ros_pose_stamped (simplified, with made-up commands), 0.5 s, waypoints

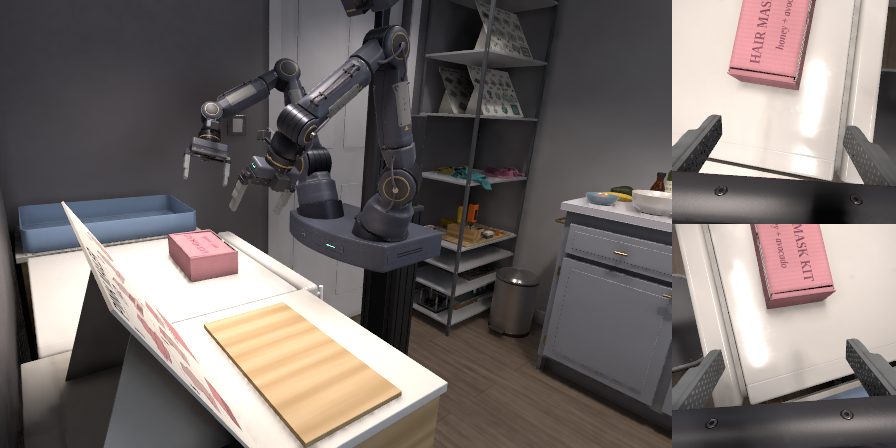R 403 -294 1050, 30 43 -85, 95 -21 23, 110. L 442 93 1045, 20 -43 -88, -98 -2 -21, 110. Base. Camera 906 921 1271, -63 -73 -27, -77 64 5
right_pose: {position: {x: 0.4028, y: -0.2944, z: 1.0501}, orientation: {x: -0.731, y: -0.626, z: -0.262, w: 0.067}}
right_gripper: {position: 0.1097}
left_pose: {position: {x: 0.4416, y: 0.0934, z: 1.0446}, orientation: {x: 0.676, y: -0.694, z: 0.232, w: 0.083}}
left_gripper: {position: 0.1098}
base: {forward: 0.0000, left: 0.0000, turn_left: 0.000}

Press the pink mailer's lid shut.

right_pose: {position: {x: 0.4028, y: -0.2945, z: 1.0499}, orientation: {x: -0.731, y: -0.626, z: -0.262, w: 0.067}}
left_pose: {position: {x: 0.4398, y: 0.1137, z: 1.0498}, orientation: {x: 0.674, y: -0.687, z: 0.255, w: 0.091}}
base: {forward: -0.0001, left: 0.0000, turn_left: 0.000}
